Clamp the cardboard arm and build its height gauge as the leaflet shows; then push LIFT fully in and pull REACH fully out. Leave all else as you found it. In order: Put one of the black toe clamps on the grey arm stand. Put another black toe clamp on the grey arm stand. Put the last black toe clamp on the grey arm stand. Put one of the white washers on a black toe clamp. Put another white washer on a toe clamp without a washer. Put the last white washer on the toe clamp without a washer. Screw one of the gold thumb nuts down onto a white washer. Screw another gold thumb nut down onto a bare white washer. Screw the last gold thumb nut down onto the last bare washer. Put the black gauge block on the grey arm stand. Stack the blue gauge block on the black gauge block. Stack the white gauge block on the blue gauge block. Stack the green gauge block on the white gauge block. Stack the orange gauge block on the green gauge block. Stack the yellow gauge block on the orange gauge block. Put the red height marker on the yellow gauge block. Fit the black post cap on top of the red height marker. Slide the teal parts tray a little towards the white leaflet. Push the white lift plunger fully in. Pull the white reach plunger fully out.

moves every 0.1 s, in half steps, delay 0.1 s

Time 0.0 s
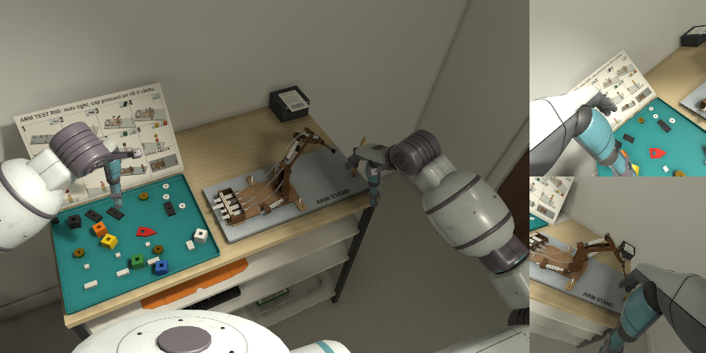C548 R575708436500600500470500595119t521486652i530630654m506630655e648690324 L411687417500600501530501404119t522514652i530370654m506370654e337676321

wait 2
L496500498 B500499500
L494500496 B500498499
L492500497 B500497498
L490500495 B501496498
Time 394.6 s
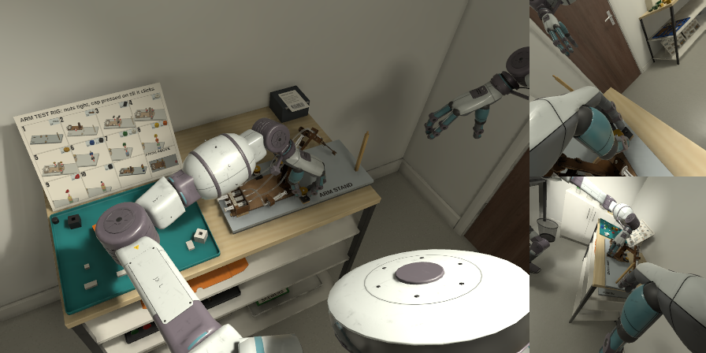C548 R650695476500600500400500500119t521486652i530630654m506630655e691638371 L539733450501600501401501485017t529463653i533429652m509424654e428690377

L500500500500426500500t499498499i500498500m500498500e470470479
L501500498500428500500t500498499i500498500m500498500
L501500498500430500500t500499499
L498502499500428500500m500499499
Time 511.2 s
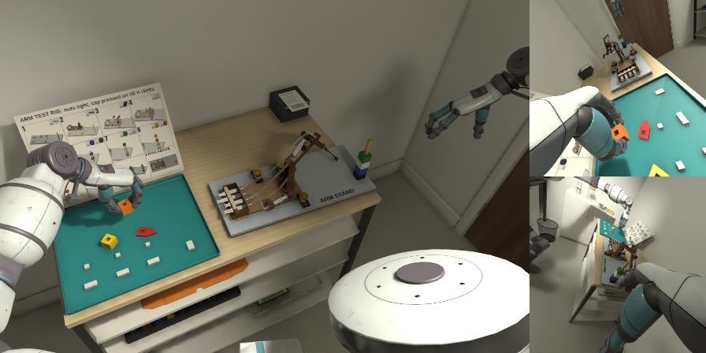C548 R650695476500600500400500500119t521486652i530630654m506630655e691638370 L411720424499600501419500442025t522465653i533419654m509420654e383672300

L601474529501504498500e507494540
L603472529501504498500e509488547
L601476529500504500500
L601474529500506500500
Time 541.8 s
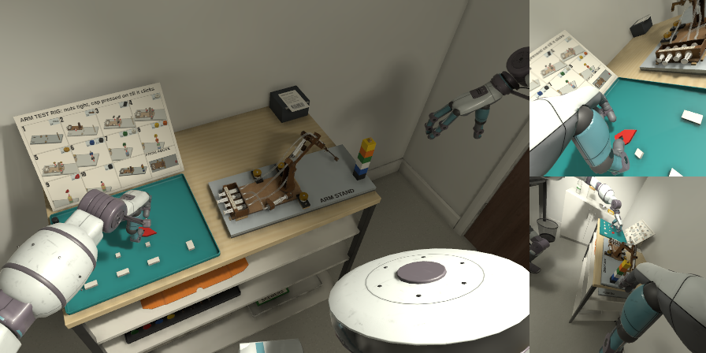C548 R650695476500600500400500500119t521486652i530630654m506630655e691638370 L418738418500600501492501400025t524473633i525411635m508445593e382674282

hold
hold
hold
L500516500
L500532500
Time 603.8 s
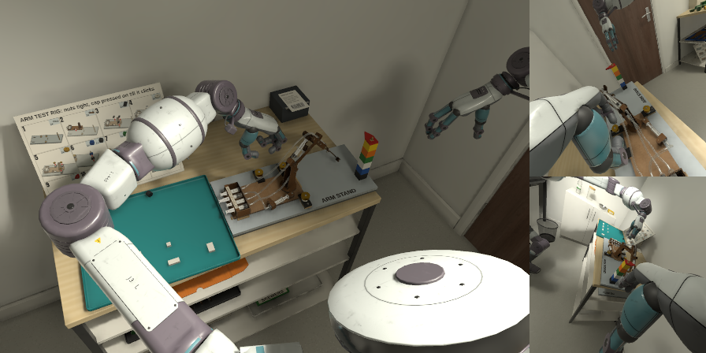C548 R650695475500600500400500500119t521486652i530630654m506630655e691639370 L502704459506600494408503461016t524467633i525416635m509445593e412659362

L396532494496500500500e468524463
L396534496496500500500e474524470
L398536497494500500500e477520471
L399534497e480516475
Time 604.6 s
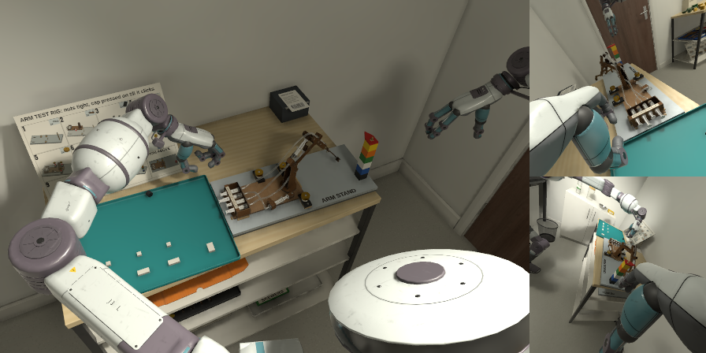C548 R650695476500600500400500500119t521486652i530630654m506630655e691638370 L457719457508599488408502461016t524467633i525416635m509445593e401668348

L405544495496498500500e493514491
L407542494496498500500e496510494
L414538493e497512497
L427534494497500501500
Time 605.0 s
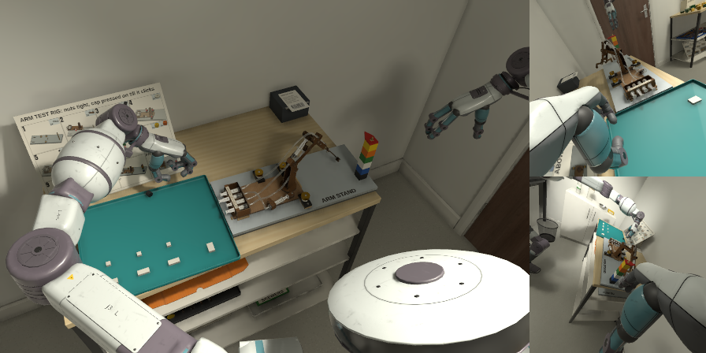C548 R650695476500600500400500500119t521486652i530630654m506630655e691638371 L436729455509598485409502460016t524467633i525416635m509445593e399673346

L440530495
L450524496497500501500
L460522497
L471516497
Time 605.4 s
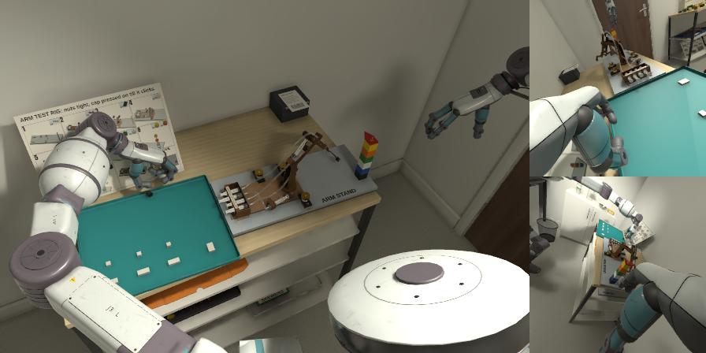C548 R650695476500600500400500500119t521486652i530630654m506630655e691638370 L422735454509598483409502460016t524467633i525416635m509445593e399676346

L477512497
L484508498
L492504499497500501500
L496502500
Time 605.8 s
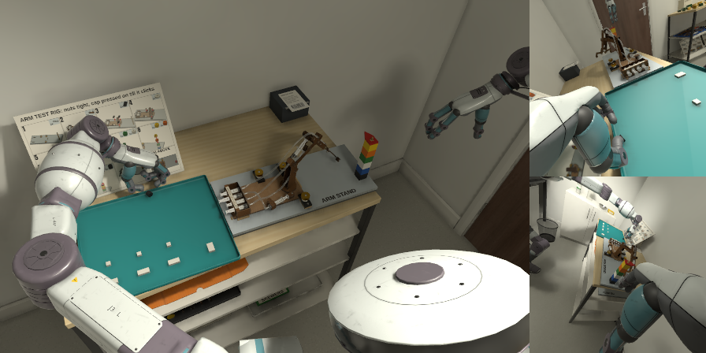C548 R650695476500600500400500500119t521486652i530630654m506630655e691638370 L416738454509598483409501460016t524467633i525416635m509445593e400677347

hold
hold
hold
L498512499504500502500e496496494
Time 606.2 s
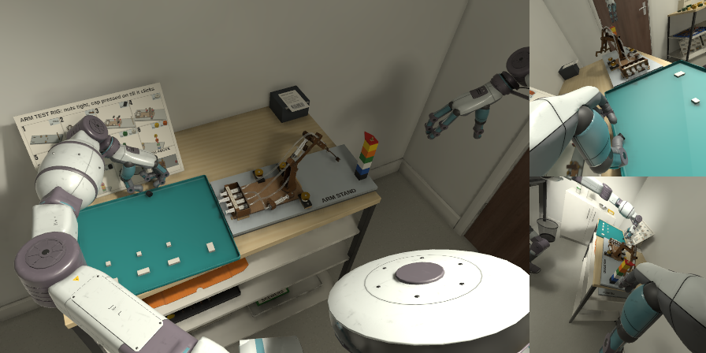C548 R650695476500600500400500500119t521486652i530630654m506630655e691638371 L416738454508598482409500460016t524467633i525416635m509445593e400678348

L498526499507500503500
L498528499507498503500
L498524499506498502500
L497518501
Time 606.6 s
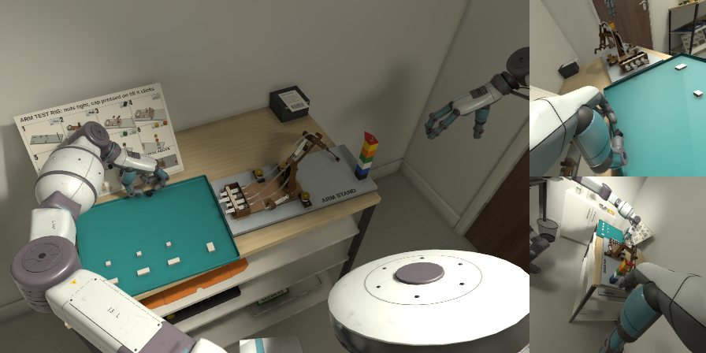C548 R650695476500600500400500500119t521486652i530630654m506630655e691638371 L415743454507599486409500459016t524467633i525416635m509445593e399678345

L500514500
L502514501
L502512501
L500506500
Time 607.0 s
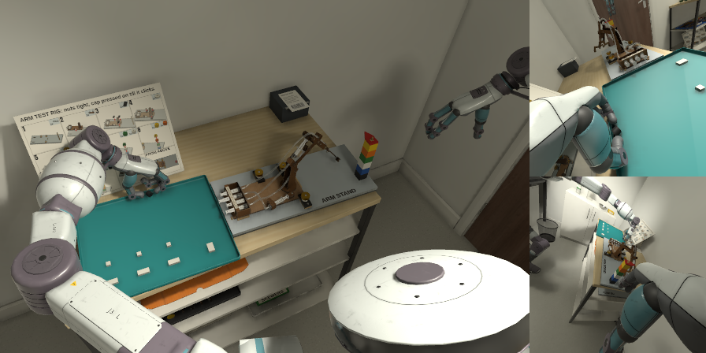C548 R650695476500600500400500500119t521486652i530630654m506630655e691638371 L415747454506599487409500459016t524467633i525416635m509445593e399680345

hold
Lt500498500i500502500
Lt500495500i501505500
hold
Li501505500
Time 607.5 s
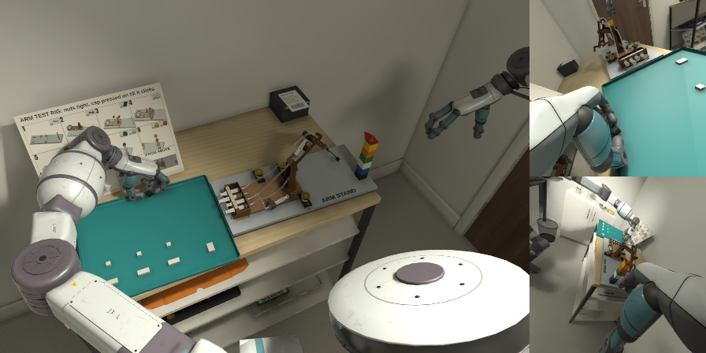C548 R650695476500600500400500500119t521486652i530630654m506630655e691638371 L415747454506599487409500459014t524466633i526418635m509445593e399680345

Li500505500
Li500505500
Lt499498500i500505500
Lt499501500i500501500
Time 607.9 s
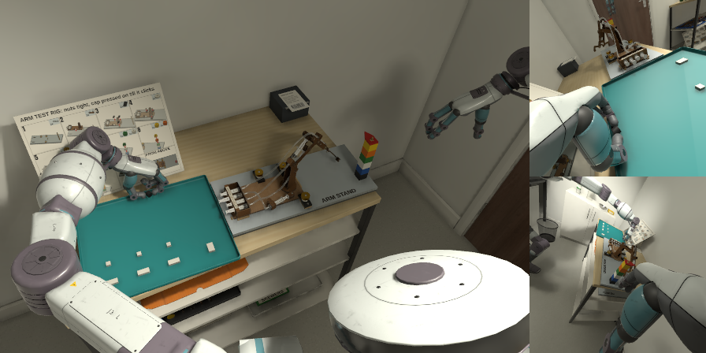C548 R650695475500600500400500500119t521486652i530630654m506630655e691638370 L415747454506599487409500459008t525463633i526424635m509445593e399680345

Lt500498498i501502498m500500498
Lt500495497i501504497m500501496
Lt500492497i501507497
Lm500500496
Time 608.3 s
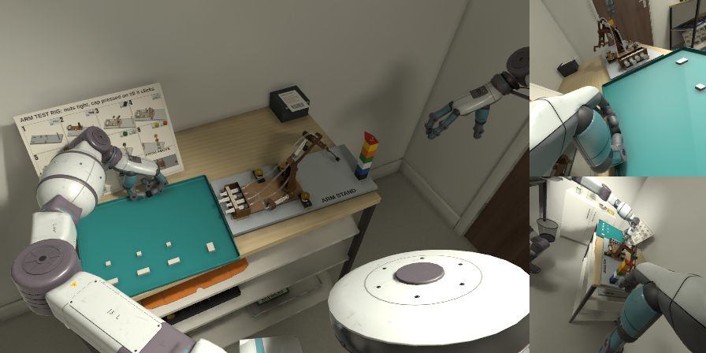C548 R650695476500600500400500500119t521486652i530630654m506630655e691638371 L415747454506599487409500459005t525462632i527427634m509446591e399680345

Lm500500496
L501498498m500500496
L502494496t501493498i501505498m500500496
L502488494t501495499i501505499m500500496
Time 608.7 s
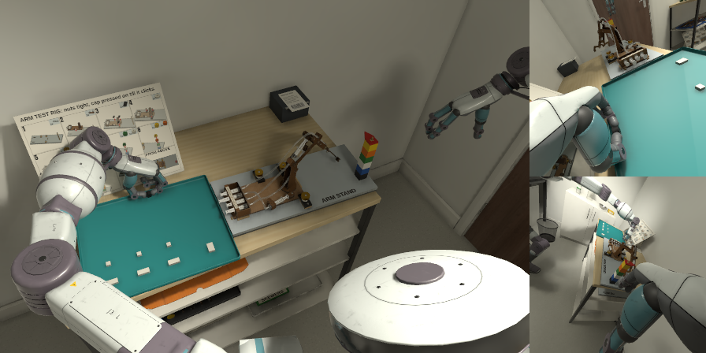C548 R650695476500600500400500500119t521486652i530630654m506630655e691638371 L415747454506599487409500459003t524461632i527428634m509446586e399680345

L503484493t501497500i501503500m500500496
L504482491i500502500
L505480487m500499498
L505482487
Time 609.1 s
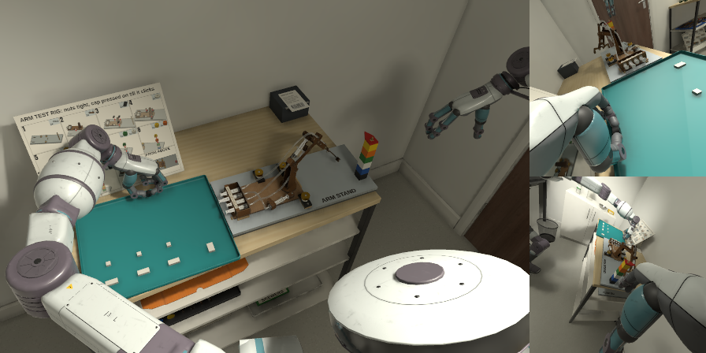C548 R650695476500600500400500500119t521486652i530630654m506630655e691638371 L416744452506599487409500459003t524461633i527428635m509446581e397679343

L504484491m500499500
L502490494
hold
hold
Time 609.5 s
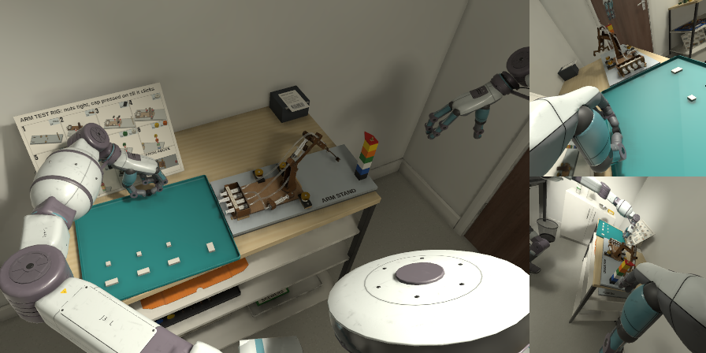C548 R650695475500600500400500500119t521486652i530630654m506630655e691638371 L417740450506599487409500459004t524461633i527428635m509445581e396678340

hold
L503500493513500505500e484492472
L506498485524500510500e471488440
L508492480531500513500i501503498
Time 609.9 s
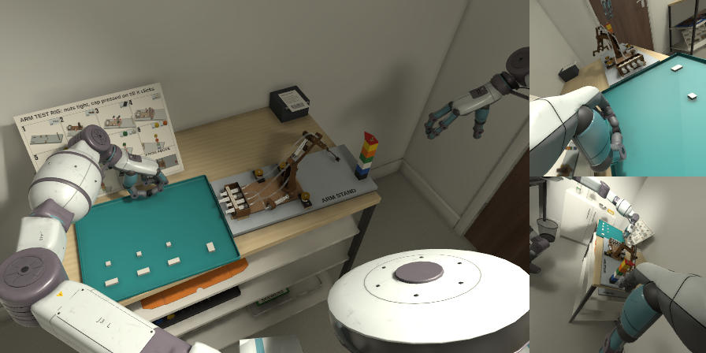C548 R650695476500600500400500500119t521486652i530630654m506630655e691639370 L417741449503600493409500459004t524461633i527428635m509445581e395677338

L509492478533500514500i501504498
L509496478533500514500t501496498i501505497m500500499
L510498480535500514500t501495498m500500498
L510498480535500514500t501494497i501506497
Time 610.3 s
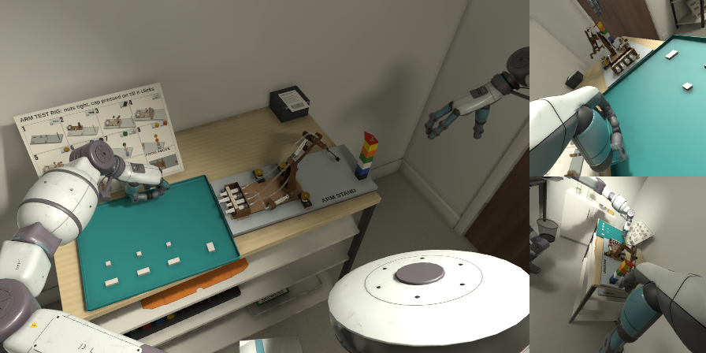C548 R650695475500600500400500500119t521486652i530630654m506630655e691638370 L419739446492598517409500459004t524461633i527428635m509445581e388676321

L509500478533500514500t501493497
L509502478533502514500
L509504478533502514500
L509506478533500514500t501494498
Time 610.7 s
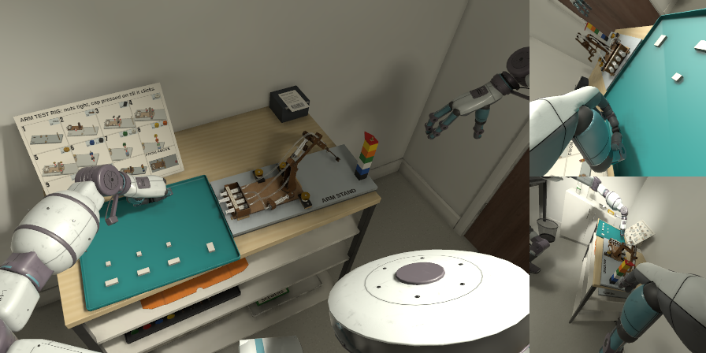C548 R650695475500600500400500500119t521486652i530630654m506630655e691638371 L420739442482589541409500459003t524460633i527428635m509445579e384677305

L511508479535500514500
L511508479535500514500
L509512478533500514500
L508512480533500514500
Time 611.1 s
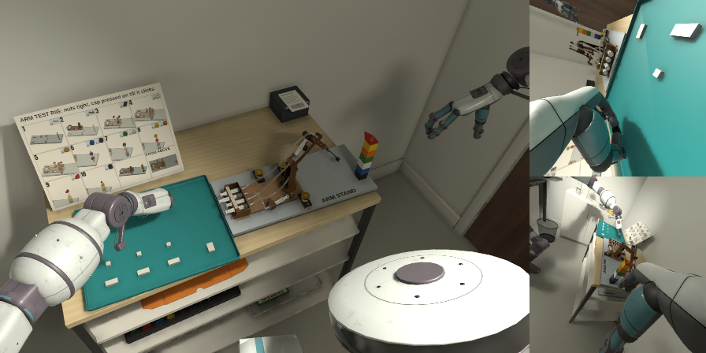C548 R650695476500600500400500500119t521486652i530630654m506630655e691638371 L422740439472574562409500458003t524460633i527428635m509445579e382677292

L508512480531502513500
L508512486522502509500
L506516492513500505500
L503518497506500502500t501496499i501504499m500499499
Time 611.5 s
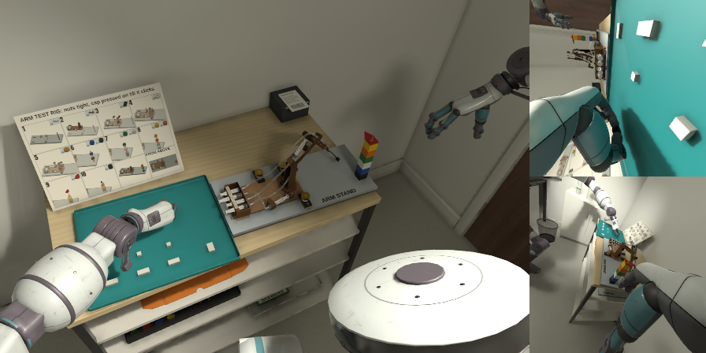C548 R650695475500600500400500500119t521486652i530630654m506630655e691638371 L423742436467558574409501459003t524460633i527428635m509445579e382678283

L501516498t500498499i500502499m500499500
Lm500500501
L500502500m500501502
Lt501497499m500501502
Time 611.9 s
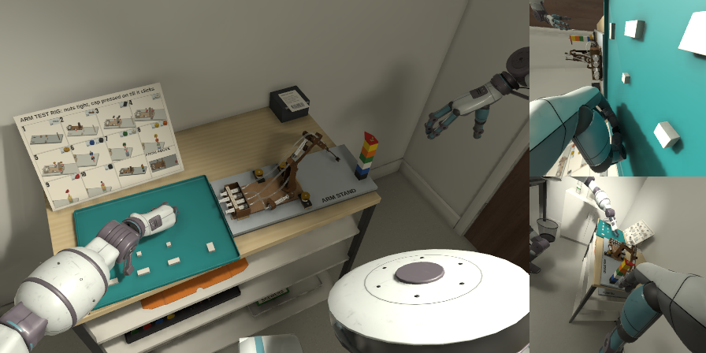C548 R650695476500600500400500500119t521486652i530630654m506630655e691638371 L424744435467557575409501459004t524461633i527428635m509444579e382678283

hold
Lt500498499i500502499
Lt500499500i500501500
Lt500501500i500499500m500500499
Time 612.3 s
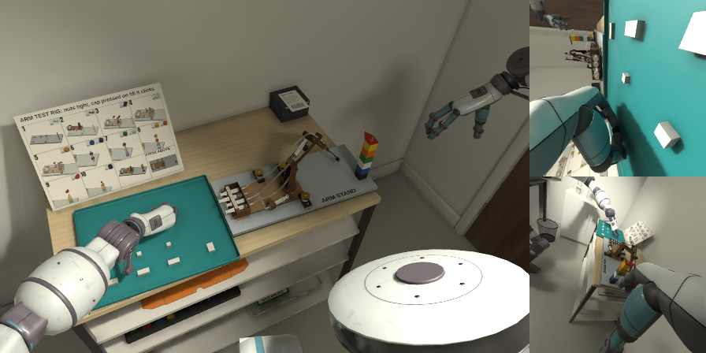C548 R650695476500600500400500500119t521486652i530630654m506630655e691638370 L424744435467557575409501459004t524461633i527428635m509445581e382678283

hold
Lt500501500i500499500
Lt500501500i500499500
Lt500503500i500497500
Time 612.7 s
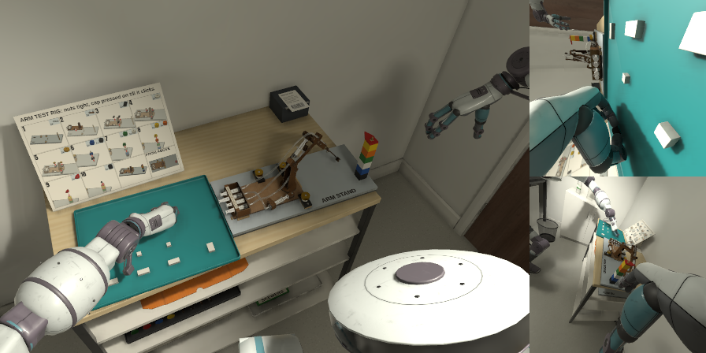C548 R650695476500600500400500500119t521486652i530630654m506630655e691638370 L424744435467557575409501459006t524462633i527426635m509445580e382678283

Lt500507500i499491499m500500504
Li499491500m500500507
Lt500503500m500500507
Lt500499500m500500507
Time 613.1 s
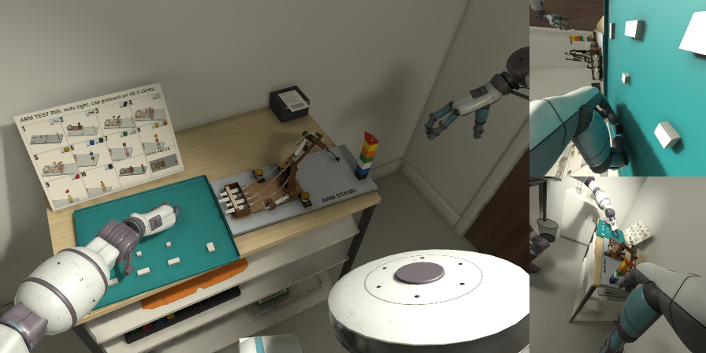C548 R650695476500600500400500500119t521486652i530630654m506630655e691638370 L424744435467557575409501459017t524469633i526418635m509445585e382678283

Lm500501506
hold
hold
L500484500m499500501
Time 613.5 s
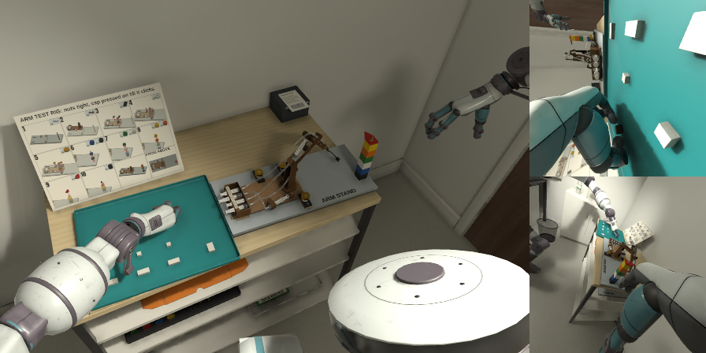C548 R650695476500600500400500500119t521486652i530630654m506630655e691638370 L424744435467557575409501459015t524467633i526417635m509446592e382678283

L499466502498500499500
L499462502489500495500
L497470503478500491500
L498478504472500489500
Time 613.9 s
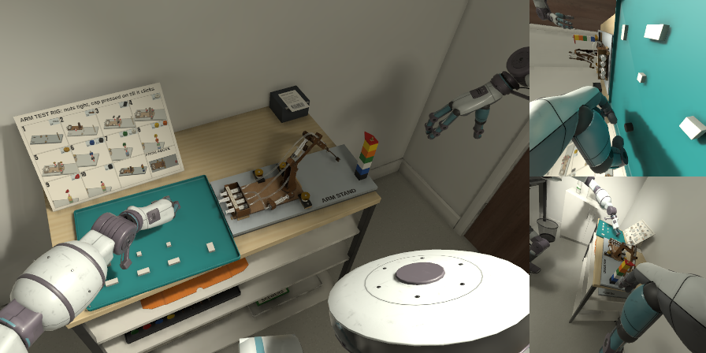C548 R650695475500600500400500500119t521486652i530630654m506630655e691638371 L423738435468561572409500459015t524467633i526417635m508446592e382677283

L500484506469500485500
L500486506467500484500
L498486506467500486500
L498486506467500486500e502490548
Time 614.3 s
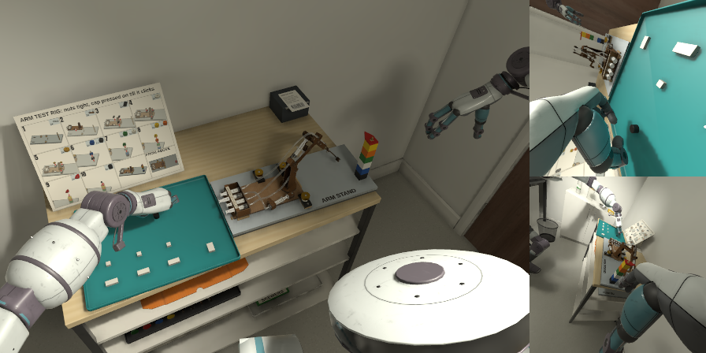C548 R650695476500600500400500500119t521486652i530630654m506630655e691638370 L424735436476579556409501459015t524467633i526417635m508446592e382677289

L495488507467500484500
L497486507471498486500
L498492506474498489500
L498494504484500496500
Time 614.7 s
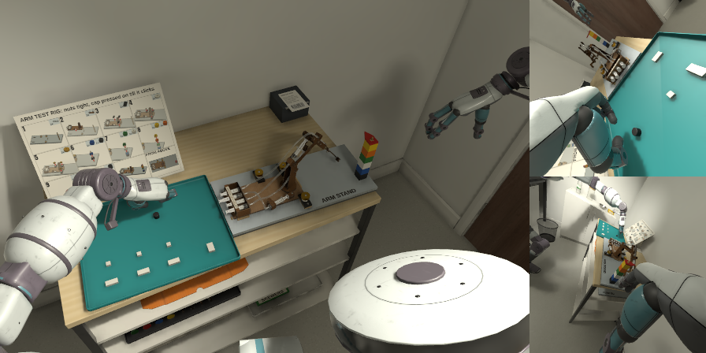C548 R650695476500600500400500500119t521486652i530630654m506630655e691638370 L424733436485592537409501459015t524467633i526417635m508446592e383675298

hold
hold
hold
hold
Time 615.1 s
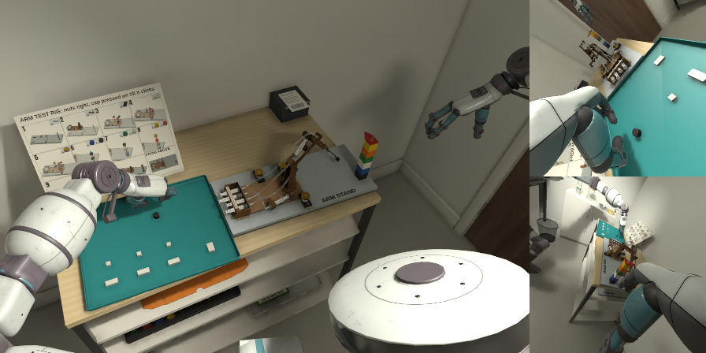C548 R650695475500600500400500500119t521486652i530630654m506630655e691638371 L423732436486594533409500459015t524467633i526417635m508446592e383675302

L499506497490500494500
L500510496479500487500
L501510498476500484500
L501510498476500484500
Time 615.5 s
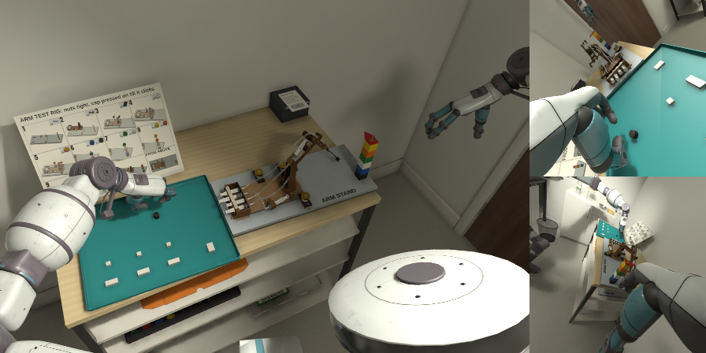C548 R650695475500600500400500500119t521486652i530630654m506630655e691638370 L424734435492597523409502459015t524467633i526417635m508446592e384675304

L501508498479500487500
L501508498482500491500e505494524
L501506498486500492500
L500504500490500494500
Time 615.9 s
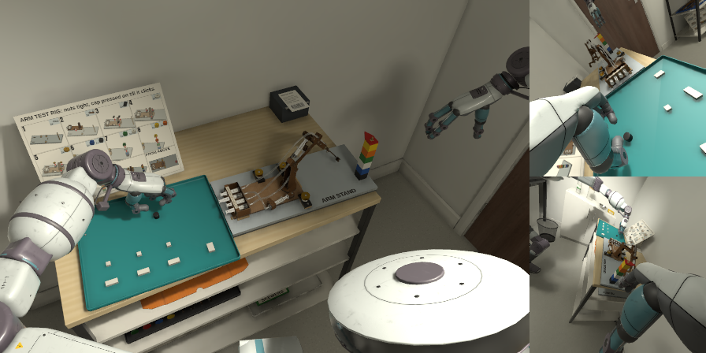C548 R650695476500600500400500500119t521486652i530630654m506630655e691638370 L424736434501600509409505459015t524467633i526417635m508446592e385675311

L500504500493500495500
L498504499494500498500
L500502500496500498500
hold
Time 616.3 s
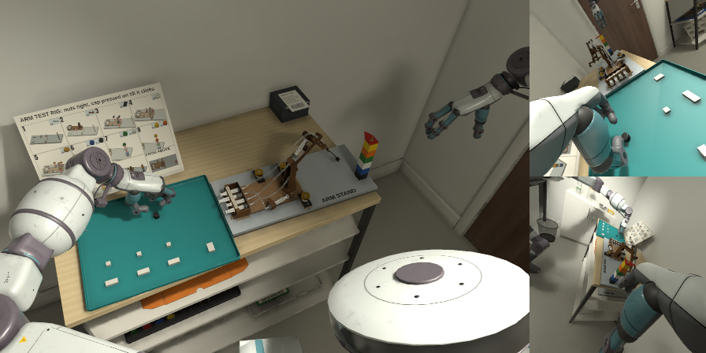C548 R650695476500600500400500500119t521486652i530630654m506630655e691638371 L424737434504600504409506459015t524467633i526417635m508446592e386675314

hold
hold
hold
L501518498
L501534498
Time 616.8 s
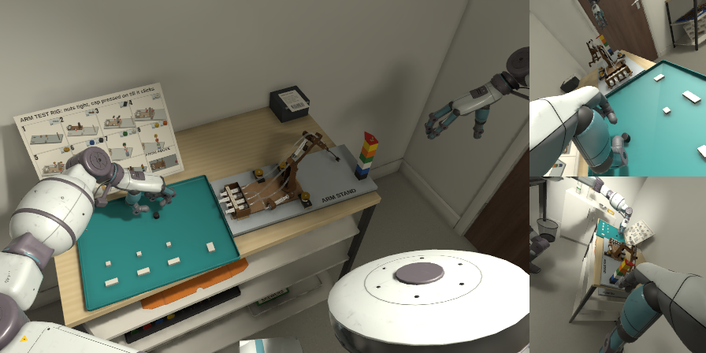C548 R650695476500600500400500500119t521486652i530630654m506630655e691638371 L424737434505600504409506459015t524467633i526417635m508446592e386676314

L500540500
L500534500
L500526500
L500518500
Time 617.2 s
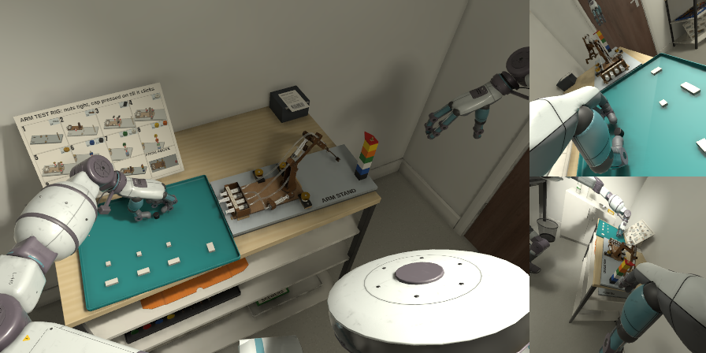C548 R650695476500600500400500500119t521486652i530630654m506630655e691638371 L424745433505600504409506459015t524467633i526417635m508446592e386678314

hold
hold
Lt500499500i500502500
L500500500t500495500i500505500
hold
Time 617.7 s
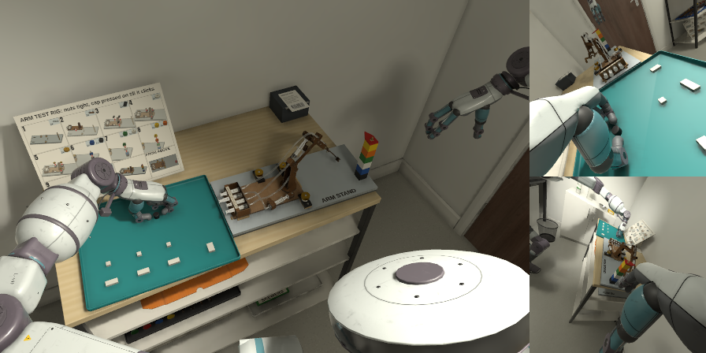C548 R650695476500600500400500500119t521486652i530630654m506630655e691638371 L424747433505600504409506459015t524467633i526417635m508446592e386678315

Li501505500
Li501505500
Lt500499500i501505500
Lt500498500i500505500
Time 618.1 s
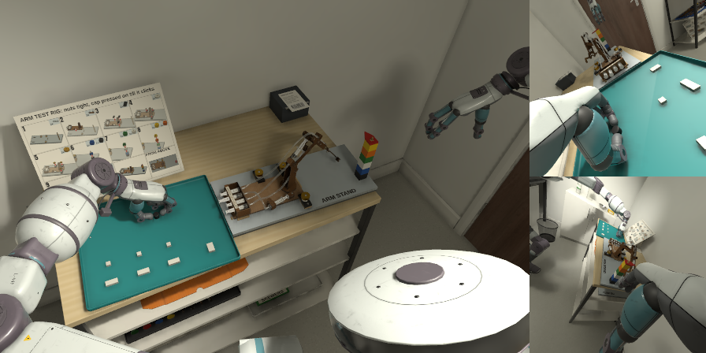C548 R650695476500600500400500500119t521486652i530630654m506630655e691638371 L424747433505600504409506459007t524462633i527423635m508446592e386678315

Lt500497500i500505500
Lt500500499i500501499
Lt501497498i501503498m501500498
Lt500494496i501506496m501500496
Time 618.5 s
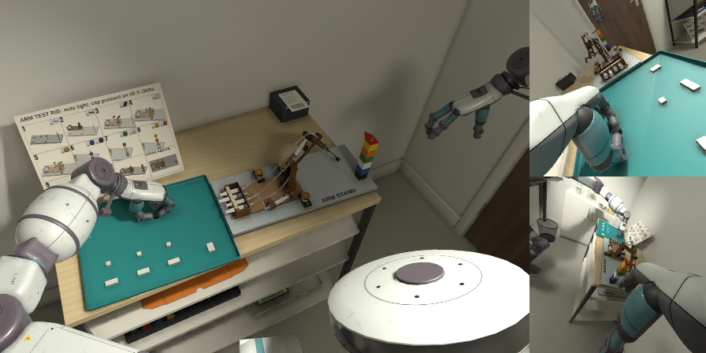C548 R650695476500600500400500500119t521486652i530630654m506630655e691638371 L424747433505600504409506459005t524461634i527427636m508446592e386678315

Lt501493497i501507497
Lt500492497i501508497m500500496
Lt501492498m500500496
Lm500500496
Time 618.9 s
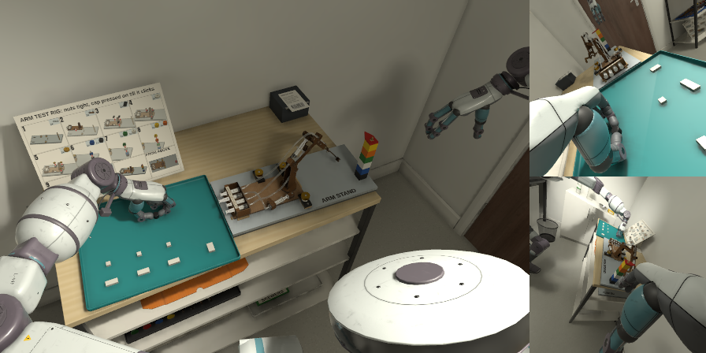C548 R650695476500600500400500500119t521486652i530630654m506630655e691638371 L424747433505600504409506459003t524460632i527428635m509446588e386678315

L500494500m500500496
L500488500m500500496
L500484500
L500482500m500500497
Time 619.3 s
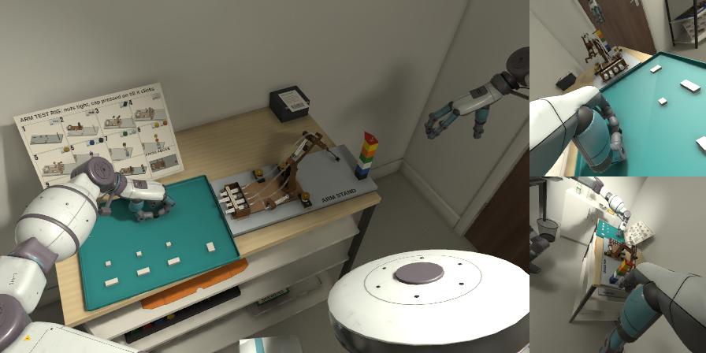C548 R650695476500600500400500500119t521486652i530630654m506630655e691638371 L424745433505600504409506459003t524460633i527428635m509446583e386678314

L500476500
L500472500m500499498
L500470500
L500474500e500488500
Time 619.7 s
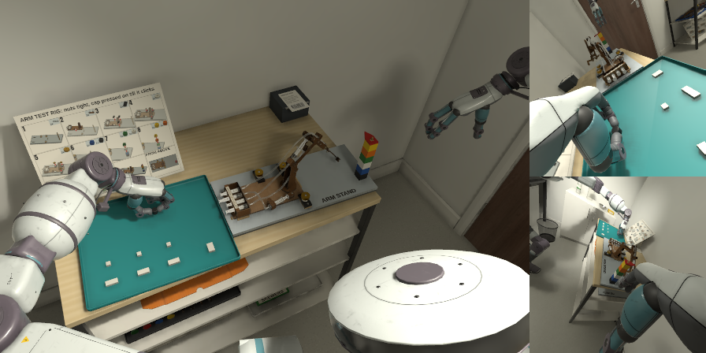C548 R650695476500600500400500500119t521486652i530630654m506630655e691638371 L424740433505600504409506459003t524460633i527428635m509446580e386677314

L500484500
hold
L500502500498500499500
hold
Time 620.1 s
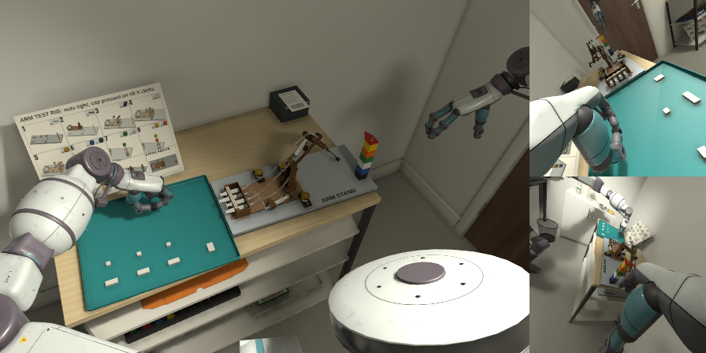C548 R650695475500600500400500500119t521486652i530630654m506630655e691638371 L424737433505600504409506459003t524460633i527428635m509445579e386676314

hold
hold
L526490506
L553480513
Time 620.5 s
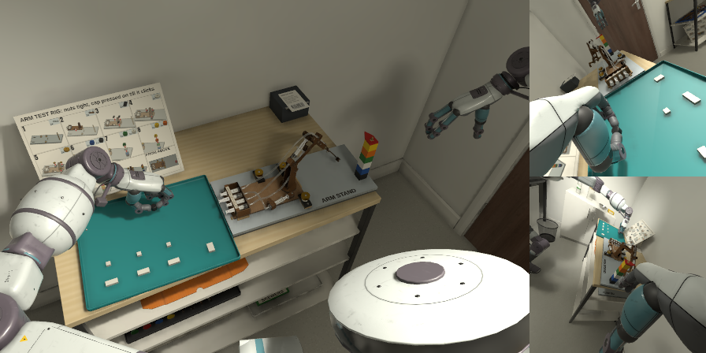C548 R650695476500600500400500500119t521486652i530630654m506630655e691638371 L424737433505600503409506459003t524460633i527428635m509445579e386676314

L576472521
L590466524e511486537
L598464525e513482542
L596464524e515484543
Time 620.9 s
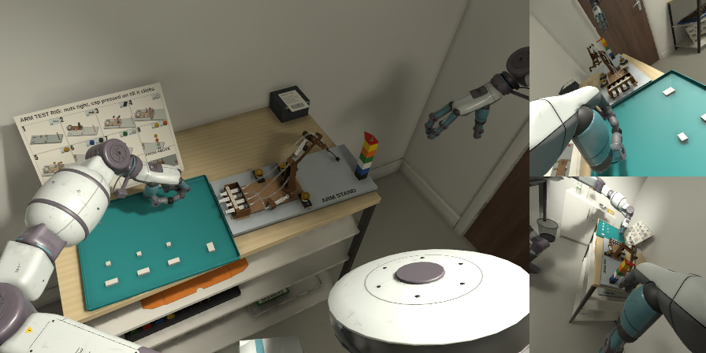C548 R650695476500600500400500500119t521486652i530630654m506630655e691638371 L440731437505600503409506459003t524460633i527428635m509445579e387674320

L595464526e518486546
L595462526e521482550
L596466524e524482553
L598466525501502498500
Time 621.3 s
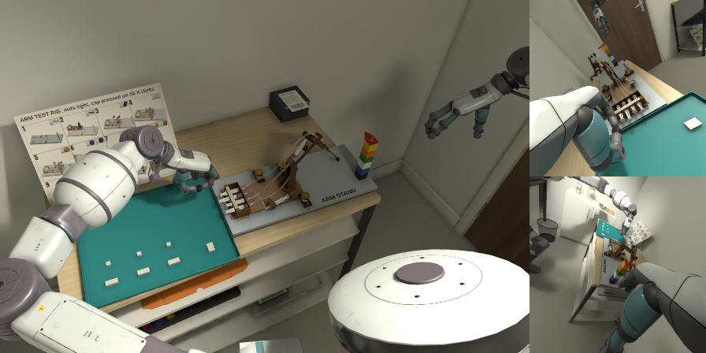C548 R650695476500600500400500500119t521486652i530630654m506630655e691638371 L461723443504600503409505459003t524460633i527428635m509445579e391670330

L597464527
L596466524e531482556
L596466524e535478558
L596468524e537476556
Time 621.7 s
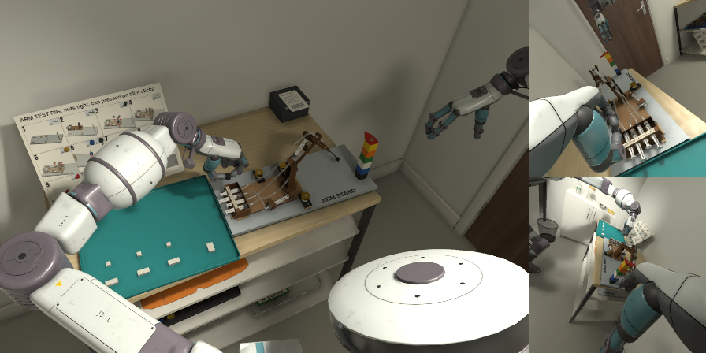C548 R650695476500600500400500500119t521486652i530630654m506630655e691638371 L482715448505600503409506459003t524460633i527428635m509445579e398667343

L598468525502502501500e544474561
L598468525e547476560
L598470525e549478559
L597470527e554474559
